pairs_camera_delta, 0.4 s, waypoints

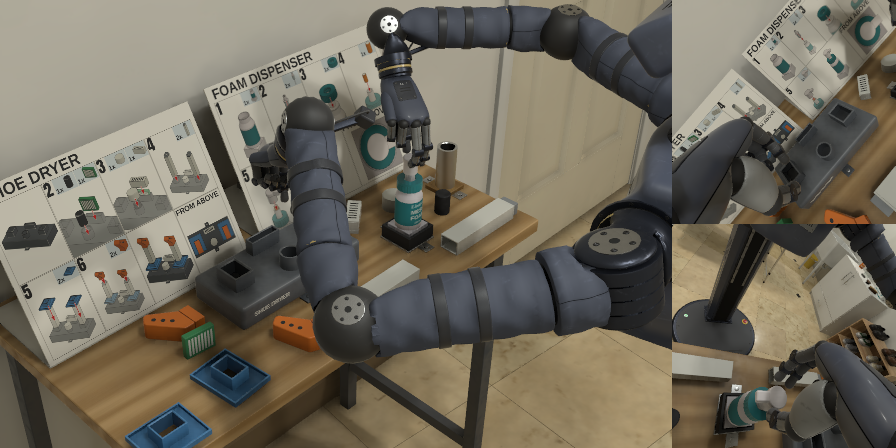R 134 -126 1822, -1 82 57, 31 55 -78, 32, tips 15 24 125, 25 71 125, 6 71 126, -10 43 56, -22 41 52. L -73 -37 1609, 0 82 57, 46 51 -73, 13, tips 15 -27 124, 15 -66 126, 7 -43 74, -10 -40 66, -22 -39 60. Camera 1128, 0 -82 -57

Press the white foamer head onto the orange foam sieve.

R: position x=+0 y=-45 z=-32 rotation rx=+0.0 ry=-0.4 rz=-0.3 grip=+11 thumb thumb_x=+0 thumb_y=-7 thumb_z=+0 index index_x=-1 index_y=+4 index_z=+0 middle middle_x=+1 middle_y=+4 middle_z=+0 ring ring_x=+0 ring_y=-2 ring_z=+6 little little_x=+0 little_y=-2 little_z=+5 | L: position x=+0 y=+0 z=+0 grip=-1 thumb thumb_x=+0 thumb_y=+0 thumb_z=+0 index index_x=+0 index_y=+0 index_z=+0 middle middle_x=+0 middle_y=+0 middle_z=+0 ring ring_x=+0 ring_y=+0 ring_z=+0 little little_x=+0 little_y=+0 little_z=+0
